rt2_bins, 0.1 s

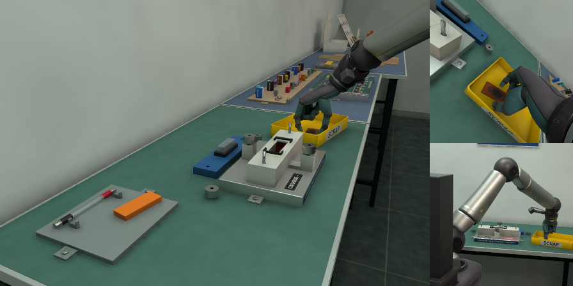R 611 -286 25, 0 0 -100, 98 19 0, 26, tips 15 18 124, 15 75 126, 7 43 71, -10 41 60, -22 40 55. Camera 269 613 346, 56 -75 -36, -80 -60 0

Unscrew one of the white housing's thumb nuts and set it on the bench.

0 129 132 137 128 128 121 184 128 128 128 128 128 128 128 128 128 128 127 129 128 128 128
